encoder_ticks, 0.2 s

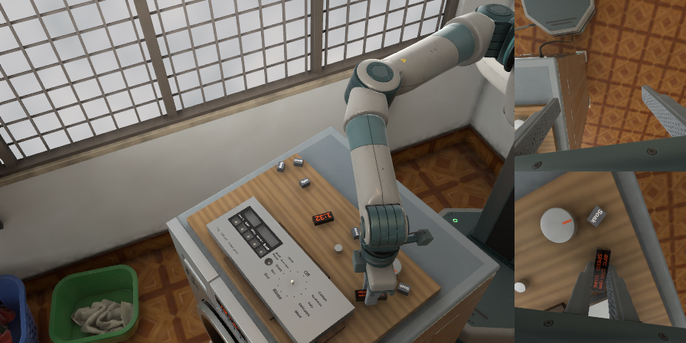R joints 98 8 -102 60 -77 85 -90, 739 -22 55, 0 0 -100, 63 78 0, 20. L joints 120 49 -90 110 -64 104 -115, 510 262 267, 0 0 -100, 0 100 0, 128. Torso joints 711. Camera 1179 242 1049, -37 -53 -76, -76 64 -8
3169,2134,885,2726,1168,3010,1020,20,3409,2601,1023,3298,1323,3227,734,128,711

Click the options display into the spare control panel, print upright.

3195,2137,893,2718,1185,3037,1068,0,3409,2601,1023,3298,1323,3227,734,128,711
